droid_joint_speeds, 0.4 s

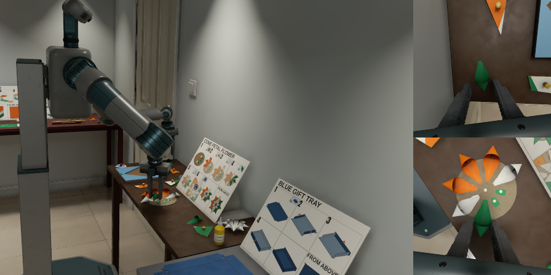R joints 47 57 -91 128 -136 70 25, 381 -247 51, 8 10 -99, 79 -62 0, 35. L joints 33 31 -33 85 39 -95 126, 638 322 59, 9 2 -100, -98 -19 -9, 47. Torso joints 833. Camera -122 -1799 758, 42 87 -25, 91 -41 7

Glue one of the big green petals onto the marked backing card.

[-0.02, -0.01, -0.01, -0.05, -0.02, -0.03, -0.01, 0.76, 0.00, 0.00, 0.00, 0.00, 0.00, 0.00, 0.00, 0.63, 0.000]
